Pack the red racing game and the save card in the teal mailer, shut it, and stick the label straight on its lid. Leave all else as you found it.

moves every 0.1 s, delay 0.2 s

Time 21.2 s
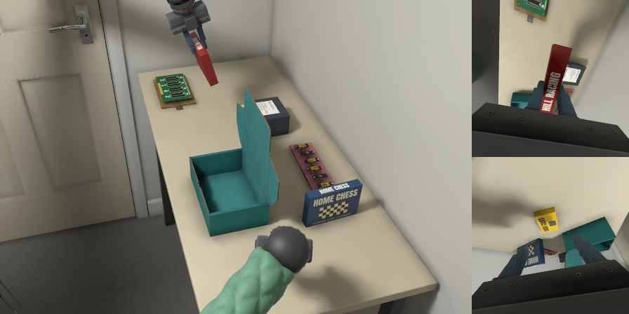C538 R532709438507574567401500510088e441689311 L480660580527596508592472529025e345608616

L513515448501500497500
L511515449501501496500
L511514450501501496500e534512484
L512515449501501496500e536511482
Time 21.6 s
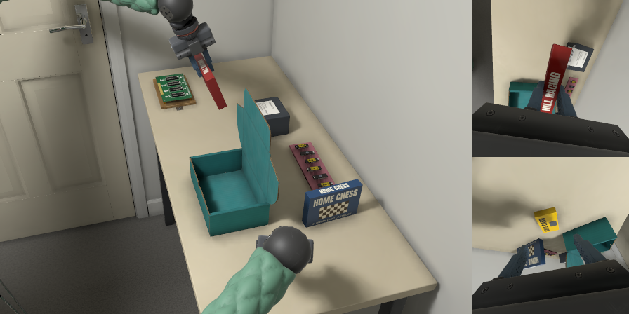C538 R533710438507574567401500510088e441689312 L486667558532594510590467527025e356611612

L513515448e539512479
L512516449500500497500e539513477
L512515450501500496500
L512515449501501496500
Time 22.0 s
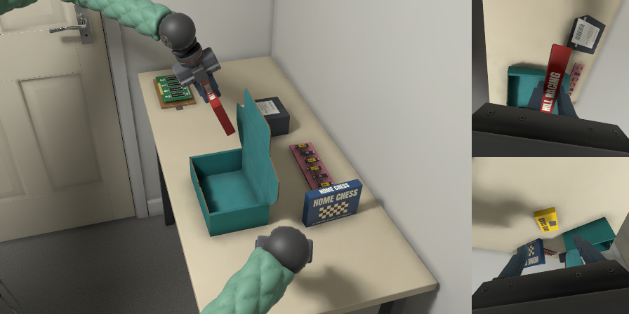C538 R532709438507574567401500510088e441689311 L492674536536593511589462526025e370615605

L511514451501501497500
L511513454501501497500e535512473
L509511462500500497500
L507508470500500497500
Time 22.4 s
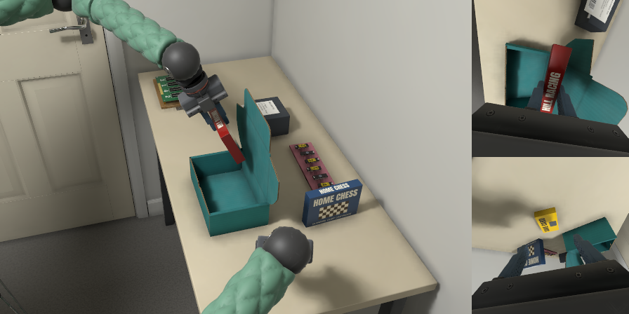C538 R533709438507574567401500510088e441689312 L497681517540591512587458525025e384621596

L504505480
L501502489
hold
L498499499
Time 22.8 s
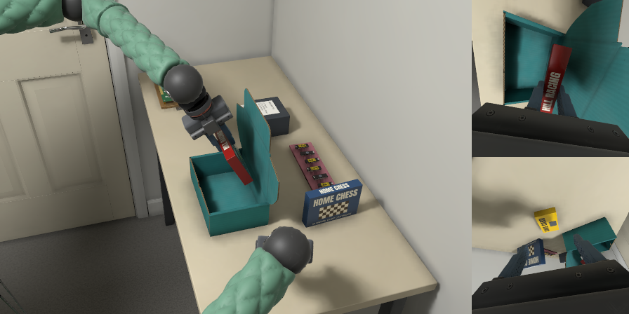C538 R533709438507574567401500510088e441689312 L501686501544589512586454524025e393624588

hold
hold
hold
hold
L498497501
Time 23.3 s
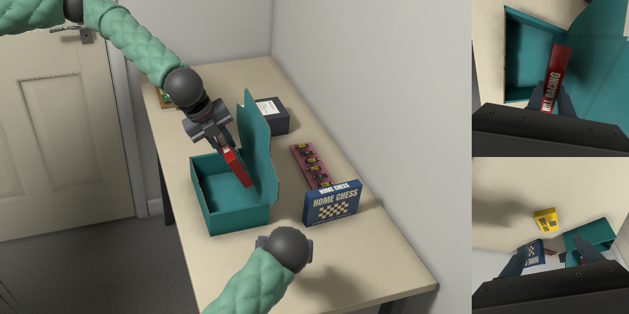C538 R533709438507574567401500510088e441689312 L501687500544589512586455524025e393624587

L497496501
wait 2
L499499500
L499502500
L500507500
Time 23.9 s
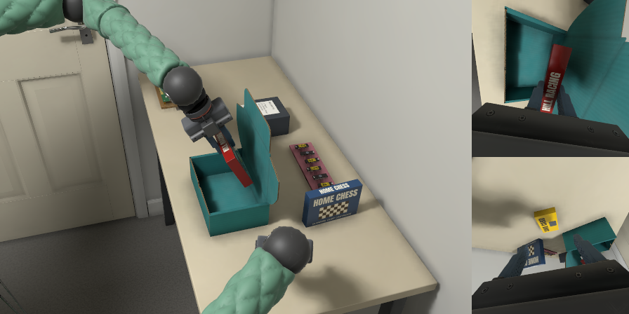C538 R533709438507574567401500510088e441689312 L501686500544589512586455524025e393624588

L501515501501500500500
L503522501
L504528501e507516490
L505532500e508516489
